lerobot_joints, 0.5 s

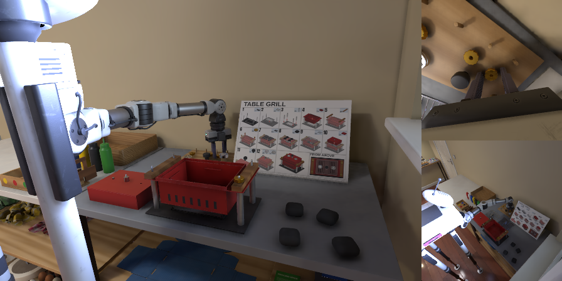R joints -17 86 92 46 91 85 103, 923 -79 23, 0 0 -100, 73 -68 0, 38. Torso joints 623. Base. Camera -120 -548 423, 86 42 -28, 42 -91 -6
{"j1.pos": -16.6, "j2.pos": 85.9, "j3.pos": 92.3, "j4.pos": 46.2, "j5.pos": 91.2, "j6.pos": 85.5, "j7.pos": 103.5, "grip.pos": 34, "t1.pos": 622.7, "forward.pos": 0.0, "left.pos": 0.0, "turn_left.pos": 0.0}

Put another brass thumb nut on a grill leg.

{"j1.pos": -16.5, "j2.pos": 85.9, "j3.pos": 92.3, "j4.pos": 46.1, "j5.pos": 91.2, "j6.pos": 85.5, "j7.pos": 103.5, "grip.pos": 0, "t1.pos": 622.7, "forward.pos": 0.0, "left.pos": 0.0, "turn_left.pos": 0.0}
